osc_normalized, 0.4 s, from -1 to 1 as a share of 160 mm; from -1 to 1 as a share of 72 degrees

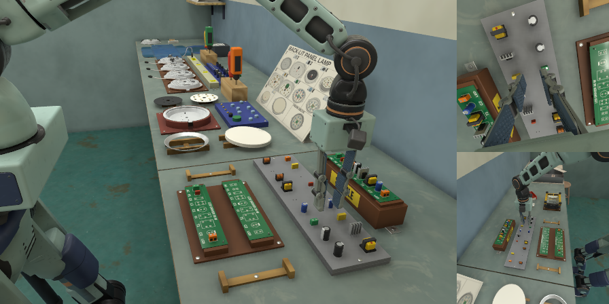R 624 -68 76, -2 0 -100, -100 -4 2, 30. Base. Camera 304 -591 467, 18 88 -45, 98 -20 0

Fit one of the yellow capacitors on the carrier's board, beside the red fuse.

[0.183, 0.010, -0.116, 0.000, 0.000, 0.000, 0.57, 0.000, 0.000, 0.000]
